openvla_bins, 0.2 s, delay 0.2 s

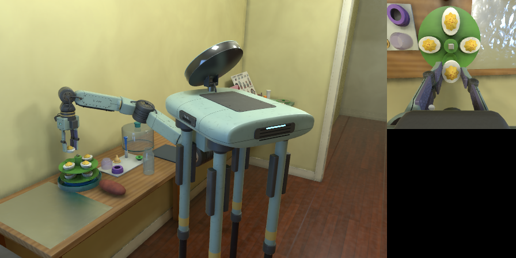R -581 84 1507, -6 96 28, -51 21 -84, 40. Base. Camera 755, 3 -94 -33

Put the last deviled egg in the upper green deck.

128 138 132 128 128 128 82 128 128 128
